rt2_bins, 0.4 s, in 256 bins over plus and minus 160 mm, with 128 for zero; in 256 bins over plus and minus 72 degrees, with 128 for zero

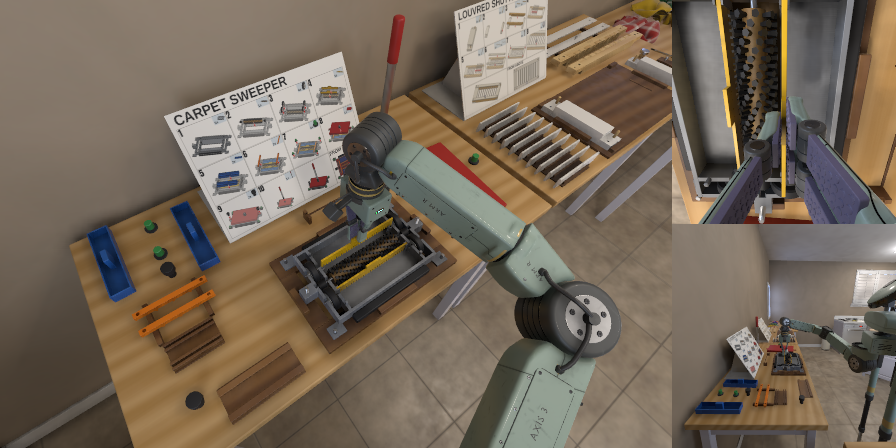R 739 -80 95, 0 0 -100, 94 34 0, 3. Base. Camera 371 85 694, 55 -17 -82, -26 -96 2

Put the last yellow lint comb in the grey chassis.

0 127 129 123 128 128 128 255 128 128 128
